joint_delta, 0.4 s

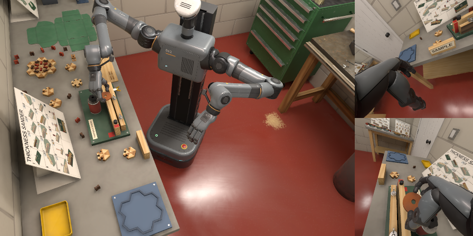R joints 88 112 -80 134 106 -46 34, 492 -252 161, -9 29 -95, 98 22 -3, 32, tips 17 14 111, 27 80 110, 6 45 64, -13 42 57. L joints 18 87 -1 135 81 -72 33, 494 249 160, 0 0 -100, -94 35 0, 76, tips 16 0 124, 28 -92 125, 6 -93 125, -17 -93 121. Torso joints 548. Base. Camera 1235 373 1230, -58 -18 -80, -39 92 8

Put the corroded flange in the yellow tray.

R500498500498500500500485t505528491i498473488m500500500r500500501 L503500497498500499499499t500500500i500499500r500500500 B544502564
